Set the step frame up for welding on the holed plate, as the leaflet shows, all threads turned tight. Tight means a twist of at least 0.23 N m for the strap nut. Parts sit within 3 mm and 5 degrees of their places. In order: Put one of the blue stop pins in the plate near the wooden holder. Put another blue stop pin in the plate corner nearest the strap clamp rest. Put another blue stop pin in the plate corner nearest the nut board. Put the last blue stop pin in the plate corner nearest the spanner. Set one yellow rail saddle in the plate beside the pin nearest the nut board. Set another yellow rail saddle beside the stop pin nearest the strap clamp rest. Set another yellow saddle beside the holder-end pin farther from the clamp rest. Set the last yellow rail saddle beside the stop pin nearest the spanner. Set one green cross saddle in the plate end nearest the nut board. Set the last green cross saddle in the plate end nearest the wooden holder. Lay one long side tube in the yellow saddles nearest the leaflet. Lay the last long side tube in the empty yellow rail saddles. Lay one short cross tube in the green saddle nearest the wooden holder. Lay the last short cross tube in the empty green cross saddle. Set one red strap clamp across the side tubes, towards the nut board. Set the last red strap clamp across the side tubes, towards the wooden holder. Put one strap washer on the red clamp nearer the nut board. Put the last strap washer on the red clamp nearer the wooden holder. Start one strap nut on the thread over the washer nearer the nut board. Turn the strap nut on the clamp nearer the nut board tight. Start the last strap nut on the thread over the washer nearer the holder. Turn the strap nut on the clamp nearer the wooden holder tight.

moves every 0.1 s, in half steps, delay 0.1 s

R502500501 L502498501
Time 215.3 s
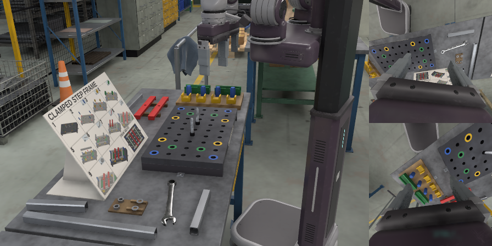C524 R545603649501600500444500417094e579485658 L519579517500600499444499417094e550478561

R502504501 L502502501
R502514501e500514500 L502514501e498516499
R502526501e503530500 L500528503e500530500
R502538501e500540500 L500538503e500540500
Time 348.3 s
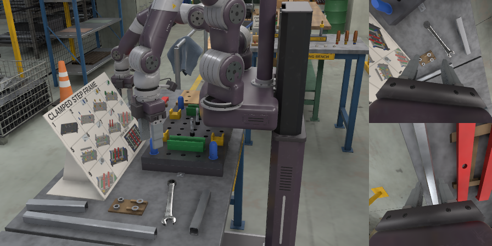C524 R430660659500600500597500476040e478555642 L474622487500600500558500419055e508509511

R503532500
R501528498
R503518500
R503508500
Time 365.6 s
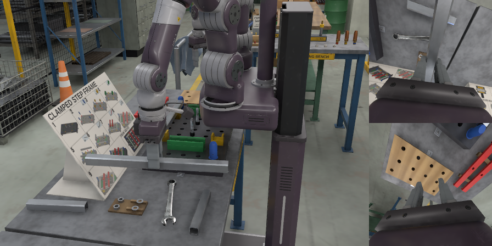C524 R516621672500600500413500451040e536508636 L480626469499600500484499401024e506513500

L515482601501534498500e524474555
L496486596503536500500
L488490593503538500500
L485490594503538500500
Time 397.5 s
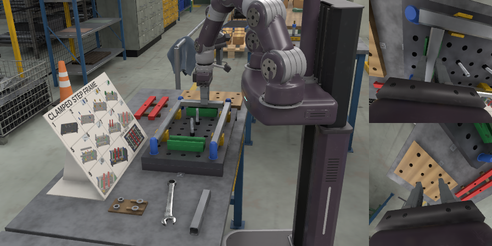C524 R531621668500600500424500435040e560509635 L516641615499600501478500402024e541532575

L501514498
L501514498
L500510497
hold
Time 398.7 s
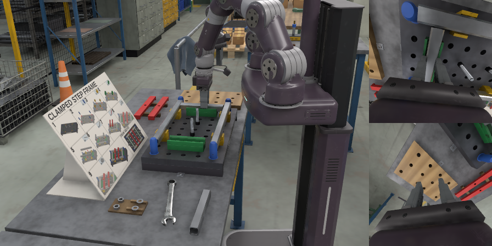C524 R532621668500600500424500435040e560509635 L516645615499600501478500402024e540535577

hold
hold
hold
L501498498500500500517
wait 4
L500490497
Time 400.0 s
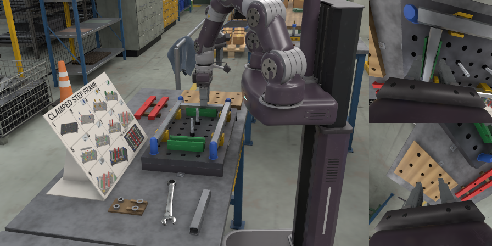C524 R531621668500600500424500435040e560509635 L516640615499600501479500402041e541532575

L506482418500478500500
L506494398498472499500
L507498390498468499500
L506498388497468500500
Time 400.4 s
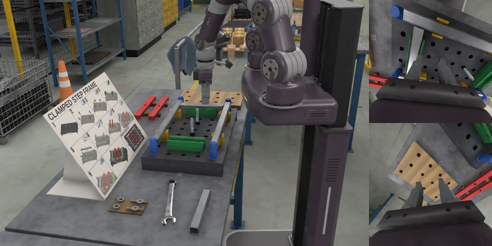C524 R532621668500600500424500435040e560509635 L517635599500600501494501400041e542523564

L506498388497468500500
L508498389497468500500
L508500389498468499500
L506500388500468500500
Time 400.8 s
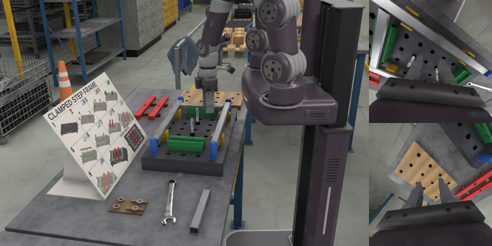C524 R532621668500600500424500435040e560509635 L518635576499600501518501402041e543517551

L506500388497468500500
L506498388497468500500
L506498388497468500500
L506500388497468500500
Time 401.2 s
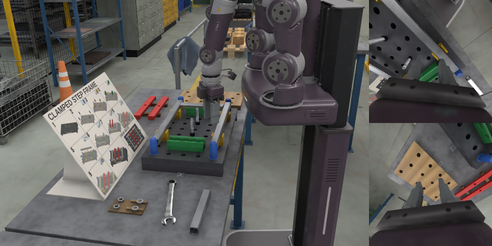C524 R532621668500600500424500435040e560509635 L519635555500600501538501408041e544514538

L506500388497468500500
L506502388497468500500
L502504390497468500500
L498510389497468500500
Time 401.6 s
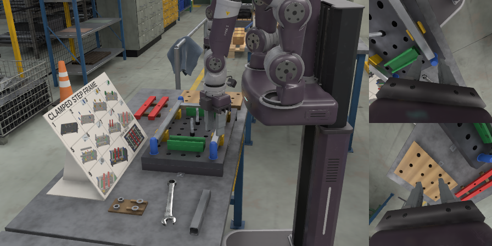C524 R532621668500600500424500435040e560509635 L520635527499600502562502421041e545513526

L492518390496466499500
L487526390496466499500
L480534393497468500500
L475540397497468500500
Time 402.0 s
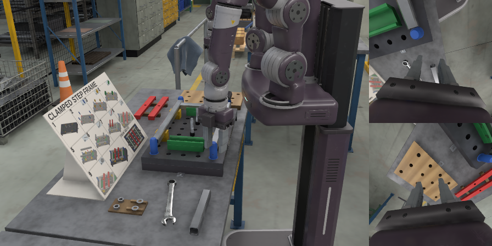C524 R532621668500600500424500435040e560509635 L519638507499600501577501437041e541516512

L473546403496466499500
L470548410496468499500
L468548419497472500500
L473540433497476500500
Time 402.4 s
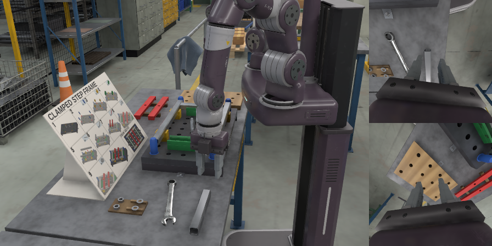C524 R532621668500600500424500435040e560509635 L512648483500600501592501460041e532526497

L479532445497480500500
L484522461499486502500
L489514474499492502500
L495508486497496500500
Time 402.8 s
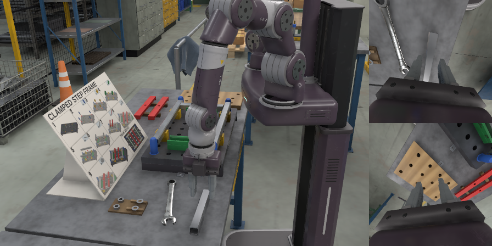C524 R531621668500600500424500435040e560509635 L507656471500600500597501474041e528534488

L499504494
L500500497
hold
hold
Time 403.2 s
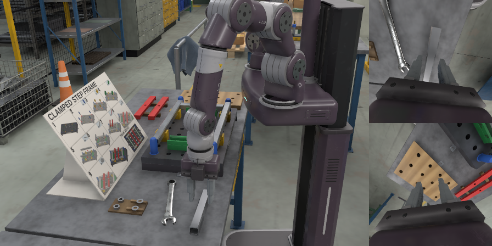C524 R531621668500600500424500435040e560509635 L507657469500600499597500476041e527536487

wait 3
L500498503
hold
hold
L502500501
L502504501
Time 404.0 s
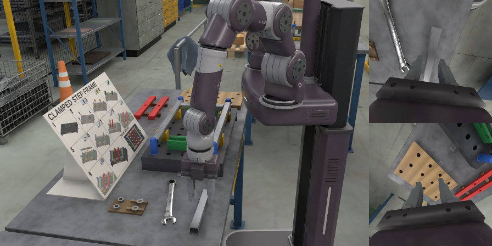C524 R531621668500600500424500435040e560509635 L506657469500600499597500476041e527536487

L503510502
L503518502
L502524501
L502522501
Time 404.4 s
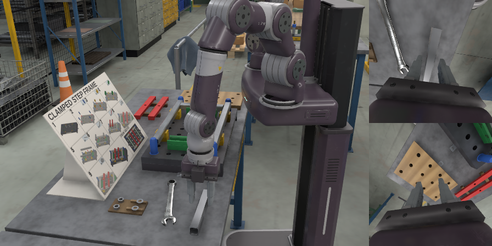C524 R532621668500600500424500435040e560509635 L507659469499600499597500476041e526538486

L502514501
hold
hold
L502498501499500502480
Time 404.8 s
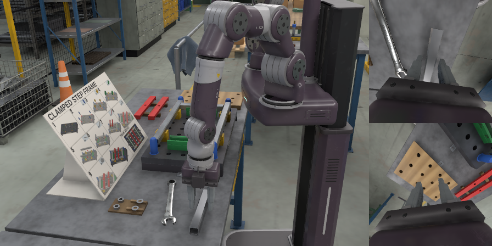C524 R531621668500600500424500435040e560509635 L507663469500600499597500476041e525541485

hold
L501500498500500500500
hold
L500498500500500500490
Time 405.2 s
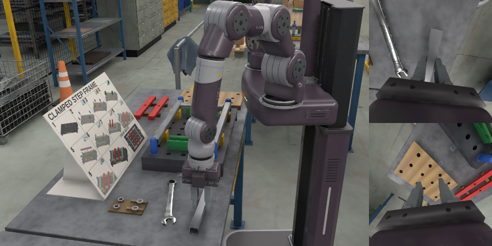C524 R532621668500600500424500435040e560509635 L507663469499600499597501476025e525541485

L500490500500500500490
L502480501500500500490
L502460501
L502444501
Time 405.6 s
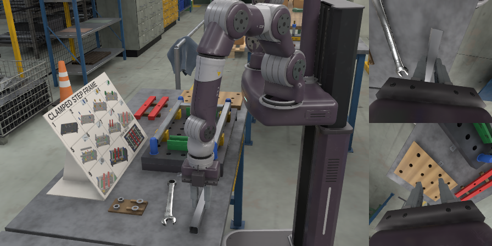C524 R531621668500600500424500435040e560509635 L507661469499600499597501476024e526539486

L500436500
L502440501
L500456500
L501472498
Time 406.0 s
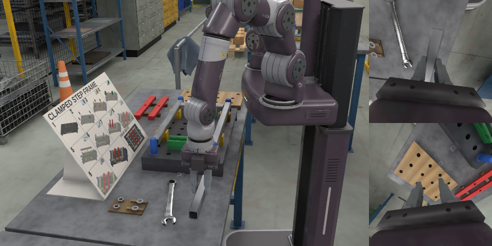C524 R532621668500600500424500435040e560509635 L507649470499600499597501476024e531530490

L501486498
L500494500
hold
hold
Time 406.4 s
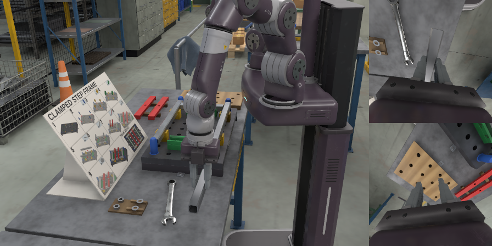C524 R531621668500600500424500435040e560509635 L507645469499600499597500476024e532527492

L499494504500502500500
L496490509500506500500
L488484516500514500500
L482478524500520500500
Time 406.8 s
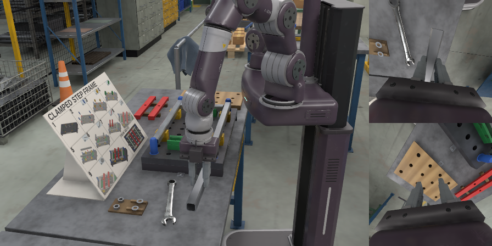C524 R531621668500600500424500435040e560509635 L506644471499600499596500473024e532527492

L476472532500526500500
L473468537500530500500
L472466541500534500500
L474470545502534501500
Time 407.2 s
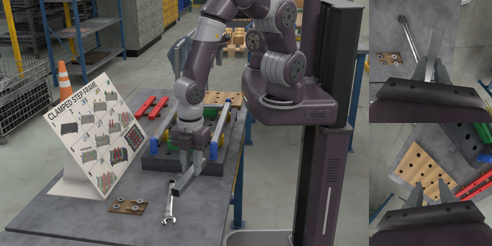C524 R531621668500600500424500435040e560509635 L500638478500600499588500453024e532524498

L479472549502536501500
L485476551501536498500
L488480553501536498500
L491482556502536501500
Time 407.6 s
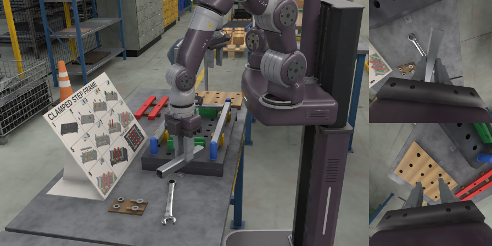C524 R531621668500600500424500435040e560509635 L496633489500600499572499431024e532520505

L497486558502534501500
L502490561502534501500
L505494564500536500500
L508496563500536500500
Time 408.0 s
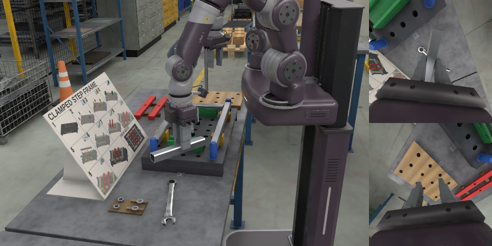C524 R531621668500600500424500435040e560509635 L495631502500600500552500414024e533518513

L510498564502536501500
L510498564503534500500
L511498566501536498500
L511498566500536500500
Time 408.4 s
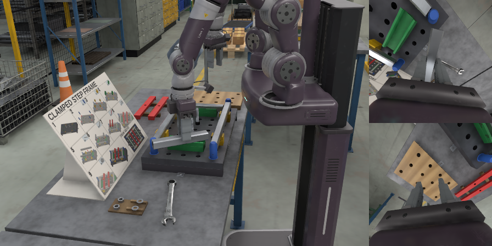C524 R531621668500600500424500435040e560509635 L496631516500600500527500404024e534516520

L510498564502536501500
L510498564503536500500
L511498563503534500500
L509498562502534501500
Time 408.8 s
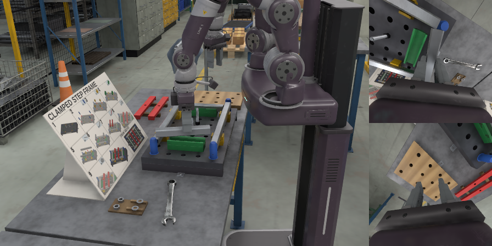C524 R531621668500600500424500435040e560509635 L498631531500600499500499400024e535516527

L508502553502530501500
L506506542502522501500
L504516525500514500500
L502522511
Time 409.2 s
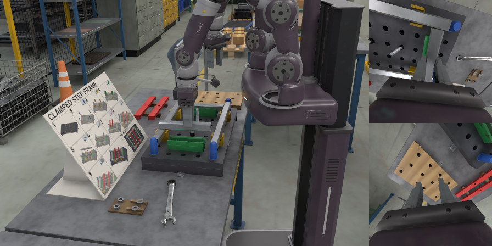C524 R532621668500600500424500435040e560509635 L500633541499600500480500402024e536516533

L502516501502502501500
L503508500
hold
hold
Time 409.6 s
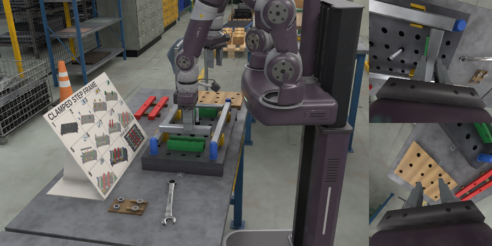C524 R531621668500600500424500435040e560509635 L500636542500600500478500402024e533518534

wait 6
L501498498
L500498497500500503500
L500498497501500508500
L502500497503500510500
L502504497501500508500
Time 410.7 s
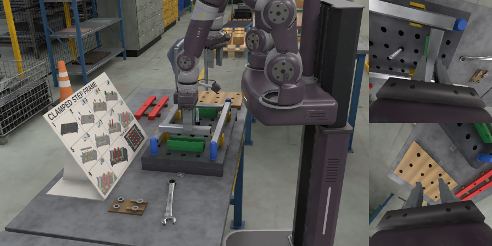C524 R531621668500600500424500435040e560509635 L499636542497600500478500402024e534518534

L500510497501500506500
L500512500
L501512498
L507506498
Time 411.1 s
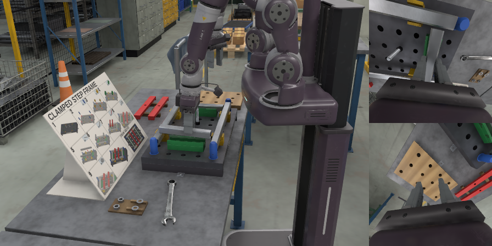C524 R532621668500600500424500435040e560509635 L499639542493600501478500402024e533519534

L510502497
L507500498500500497500
L503502500499500494500
L500502500499500492500
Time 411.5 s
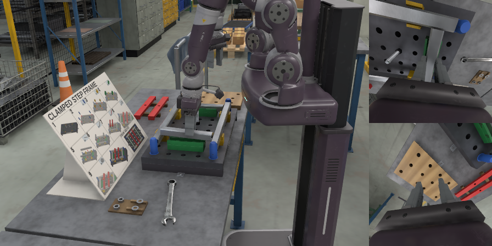C524 R532621668500600500424500435040e560509635 L501640541494600501478500402024e532520534

L501504498499500492500
L501506498
L500510500
L500512500
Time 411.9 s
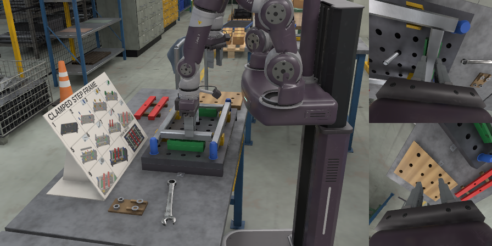C524 R531621668500600500424500435040e560509635 L500642541499600500478500402024e529522535

L500512500
L501512498
L501510498
hold
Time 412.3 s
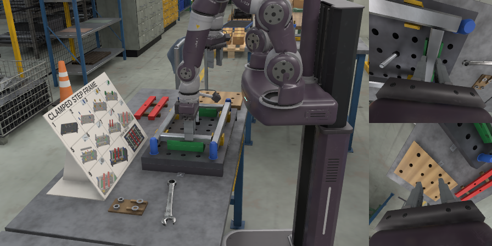C524 R531621668500600500424500435040e560509635 L500645542499600500478500402024e527524535

hold
R494502498500502500500 L501502498500500500517
R482506497500506500500 L501500498
R468512496500512500500 L501492498
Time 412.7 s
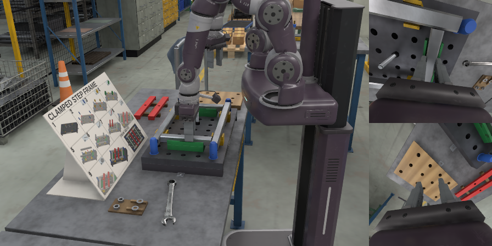C524 R531621668500600500424500435040e559509635 L500646542499600500478500402030e526524535

R453518493500516500500 L501478498
R434524491500522500500 L501458498498500499500
R417530491500526503500 L505446494500496497500
R406536490500530503500 L514452471501486498500
